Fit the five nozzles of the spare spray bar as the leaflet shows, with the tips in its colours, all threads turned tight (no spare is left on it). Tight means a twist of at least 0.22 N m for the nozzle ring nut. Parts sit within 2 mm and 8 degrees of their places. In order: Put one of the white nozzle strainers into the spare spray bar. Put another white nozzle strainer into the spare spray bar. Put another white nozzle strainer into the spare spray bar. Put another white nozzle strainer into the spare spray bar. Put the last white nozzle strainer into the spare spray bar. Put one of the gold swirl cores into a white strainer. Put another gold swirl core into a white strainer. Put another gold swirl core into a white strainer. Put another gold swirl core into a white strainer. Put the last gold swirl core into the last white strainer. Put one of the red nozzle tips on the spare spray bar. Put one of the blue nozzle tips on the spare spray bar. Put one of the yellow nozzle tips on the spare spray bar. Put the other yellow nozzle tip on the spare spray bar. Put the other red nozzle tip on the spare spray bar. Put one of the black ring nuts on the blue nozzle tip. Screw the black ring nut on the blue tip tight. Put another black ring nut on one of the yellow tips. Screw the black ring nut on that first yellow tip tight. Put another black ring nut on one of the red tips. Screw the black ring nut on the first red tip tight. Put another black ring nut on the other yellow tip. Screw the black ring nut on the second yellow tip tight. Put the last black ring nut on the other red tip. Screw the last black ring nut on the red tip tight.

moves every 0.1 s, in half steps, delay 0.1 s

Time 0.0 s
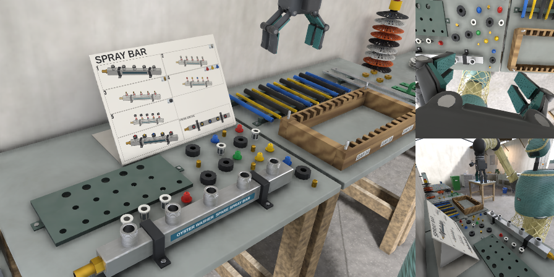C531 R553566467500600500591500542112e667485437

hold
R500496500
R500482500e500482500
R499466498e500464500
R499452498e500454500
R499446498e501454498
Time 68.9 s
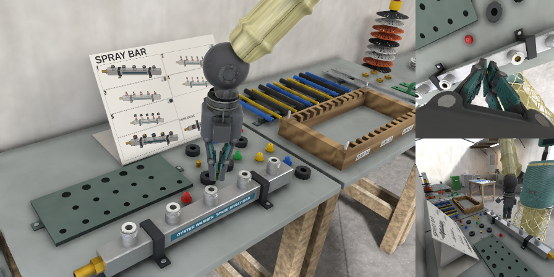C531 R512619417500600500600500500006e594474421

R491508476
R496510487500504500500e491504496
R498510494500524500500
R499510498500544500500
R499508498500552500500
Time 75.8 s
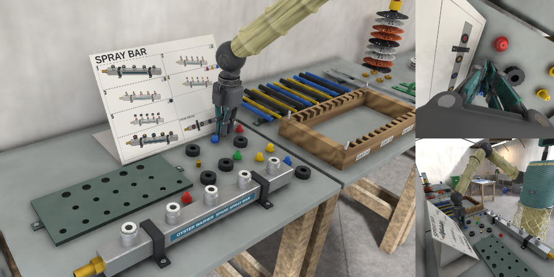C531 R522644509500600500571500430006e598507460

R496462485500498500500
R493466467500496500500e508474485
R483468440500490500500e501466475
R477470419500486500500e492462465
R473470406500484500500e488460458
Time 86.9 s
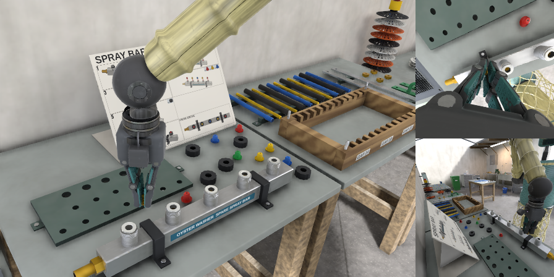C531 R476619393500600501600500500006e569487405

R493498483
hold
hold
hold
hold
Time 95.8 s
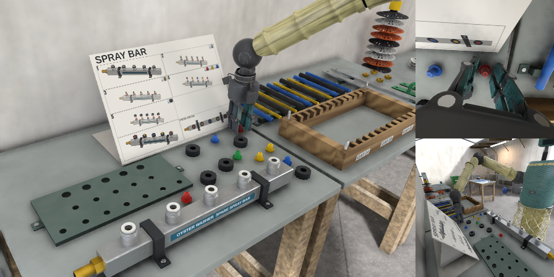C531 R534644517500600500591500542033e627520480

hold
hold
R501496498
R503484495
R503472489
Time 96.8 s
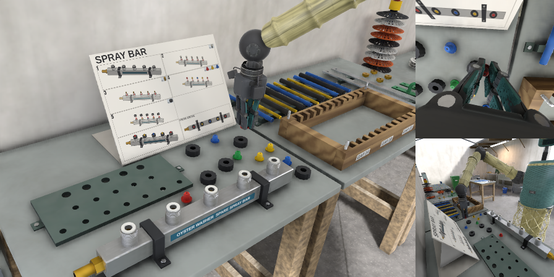C531 R538632500500600501591500542011e634506474

R520460403
R520462403
R517464400e519452470
R519466399
R520472403
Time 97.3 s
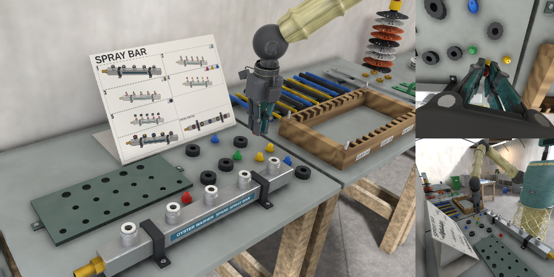C531 R544622473500600501591500542011e638491465

R518476408
R514482417e508472475
R512490440e506484486
R509496464e502490491
R503498482e501496496
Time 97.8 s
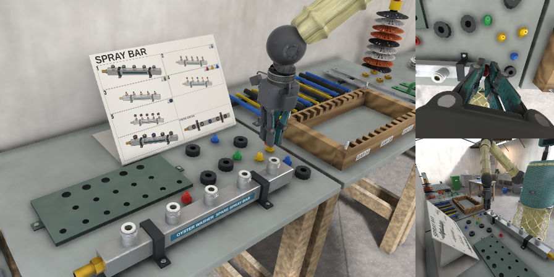C531 R548618455500600501591500542011e639483458

R498500492
hold
R500500500
hold
hold
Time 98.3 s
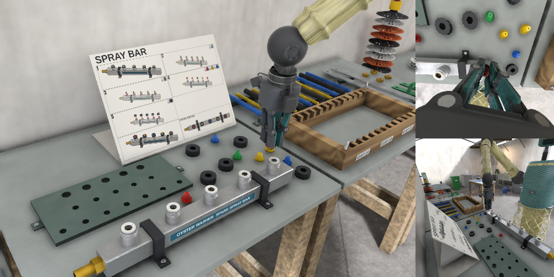C531 R548618454500600500591500542011e639483458

R500500500
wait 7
R503500482
R507500465
R508502460
R505504465
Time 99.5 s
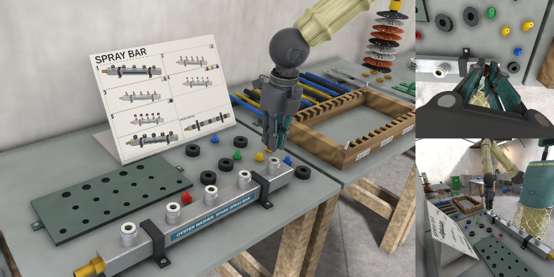C531 R549619450500600500591500542011e638481455

R504508476
R503510487498504501500
R502510493498522501500
R499510496500544500500e477484477
R499508498500554500500e471480471
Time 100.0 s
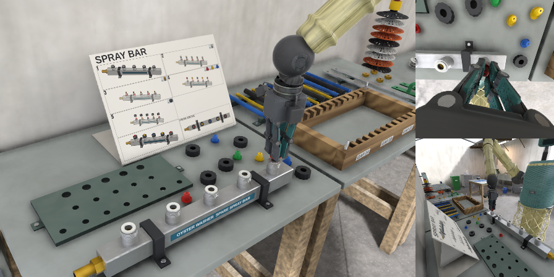C531 R549621445500600499595500532011e634478452

R499506498500554500500e470478467
R500506500500548500500
R500506500502540499500e476486474
R500502500502524499500
R500500500
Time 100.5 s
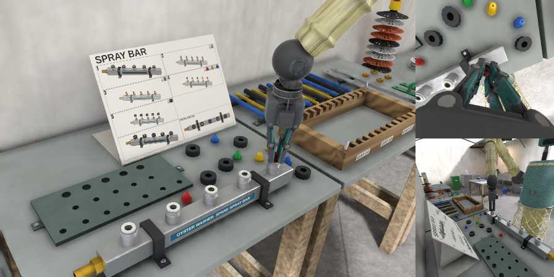C531 R549623445500600500599500488011e627474445

hold
hold
R499500498500500500515
hold
hold
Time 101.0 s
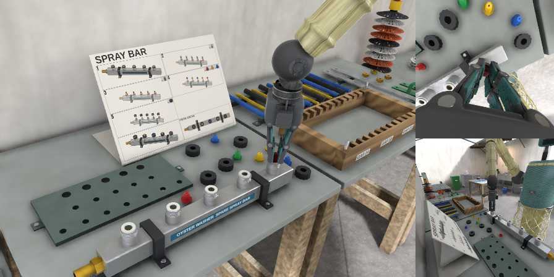C531 R549623445500600500599500487024e627474444

hold
R500490500
R500476500
R503466503500498500500
R507464509500496500500
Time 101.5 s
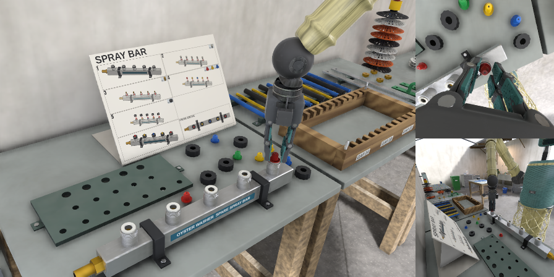C531 R550619445500600500599500487026e630472444

R513474523500490500500
R522492540500484500500e547516533
R530514556498476501508
R538534568498468501500
R541546574500464500500e540548560
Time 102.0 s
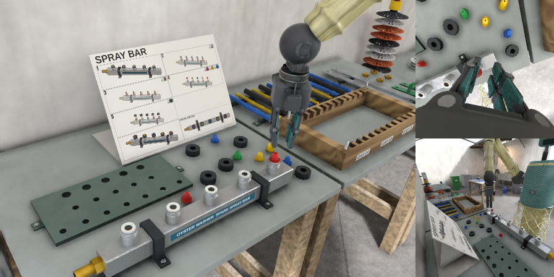C531 R555618455499600499600501502031e643478453

R538554570502462499500e535552559
R536556563502466499500e529552552
R532554553502472499500
R522544540502482499500
R512532521502490499500
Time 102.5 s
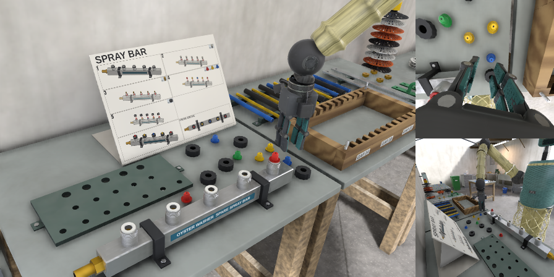C531 R565632473500600500595500532034e650490466

R506518507
R501506502500500500500
hold
R500500500
hold
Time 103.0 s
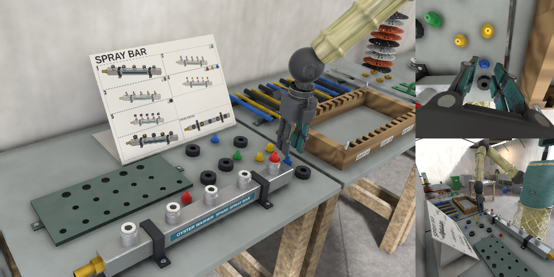C531 R566636475500600500594500535034e649492467

hold
hold
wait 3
R499514498
R499530498e484514509
R499536498e480518510
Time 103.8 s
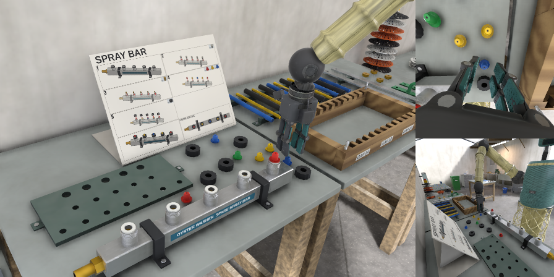C531 R566638475500600500594500535034e647493468

R499532498e481514507
R499522498e485510506
R499514498
hold
hold
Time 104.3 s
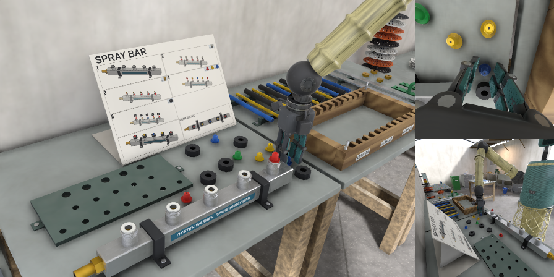C531 R566645475500600500594500535034e644496469

R500498500500500500474
hold
hold
hold
hold
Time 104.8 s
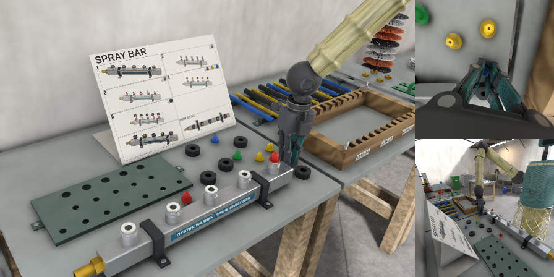C531 R566644475500600500594500535011e644496470

hold
R499496498
R499480498
R497460497
R486440485500502500500e520472482
R473428470500504500500e511468474
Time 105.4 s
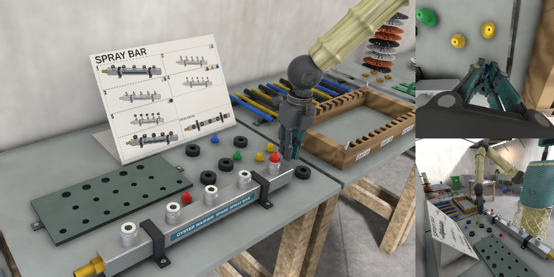C531 R565637473500600500594501534011e647492467

R457426456502506499500e491462467
R443434443500506500500e474464466
R434444435500506500500e457468464
R431452430500508500500e448472463
R428460429498508501500e442476462
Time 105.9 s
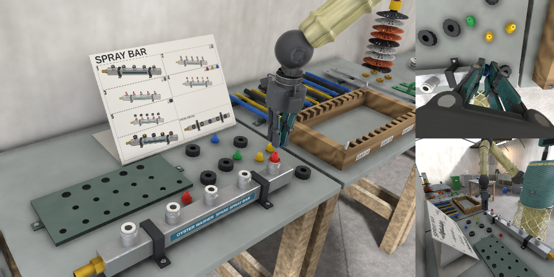C531 R549620458500600501596500528011e639482457

R425466425498508501500e437480462
R425476425498508501500e433484461
R425482424500506500500e428488460
R422492422500506500500e423494461
R423500424498506501500e420500460
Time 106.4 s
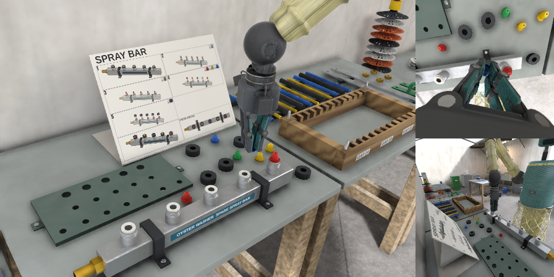C531 R529614438501600501598499521011e619478445

R429512431499506502500e425504463
R440520440501506502500e431510469
R459522458e448512477
R475518476e468510488
R489510491e486506496
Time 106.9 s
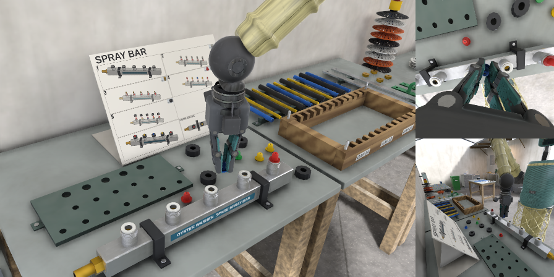C531 R515618424500600501598500518011e603480438

Re498500499
hold
hold
R499500498
hold
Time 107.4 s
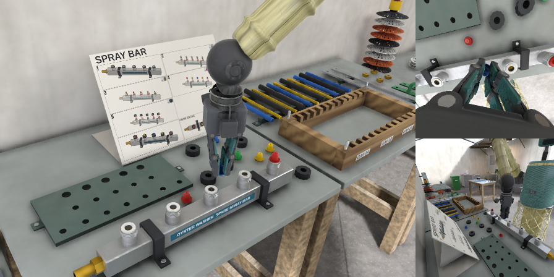C531 R514618423500600500598500518011e602480437

hold
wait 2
R493500483
R486500464
R484502457500500500500
R485504463
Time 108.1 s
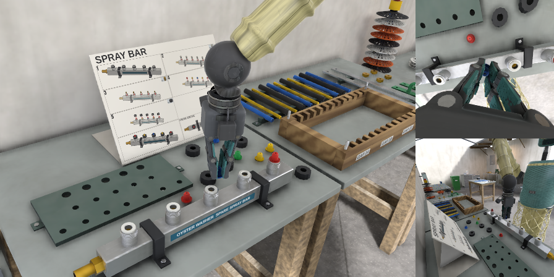C531 R512619419500600500598500518011e599479433

R491508474
R494510485498504501500
R498510492498524501500e489500489
R499510498500544500500e484492473
R500508500500554500500e483486461
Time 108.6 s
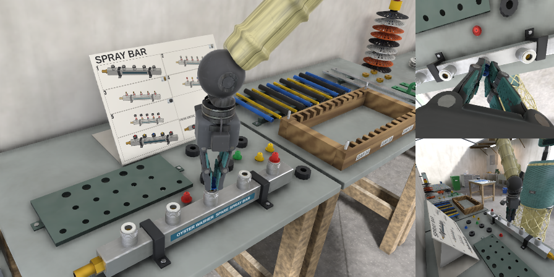C531 R511621414500600499600500506011e594479429

R500506500500554500500e482486457
R500506500502548499500
R500506500502540499500
R499502498500524500500e494496485
R500500500
